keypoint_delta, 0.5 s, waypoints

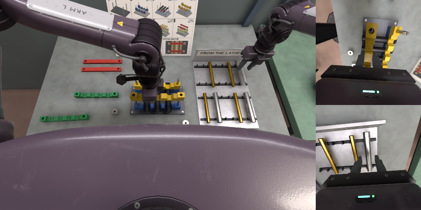R 425 599 439, 0 100 0, 100 0 1, 38. L -27 531 247, 0 100 0, -1 0 100, 22. Base. Head 0 68. Camera 662, 0 93 37, 100 0 0

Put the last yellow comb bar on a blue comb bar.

R500501500505501499496501499 L500506499501500479500500522 B500500500
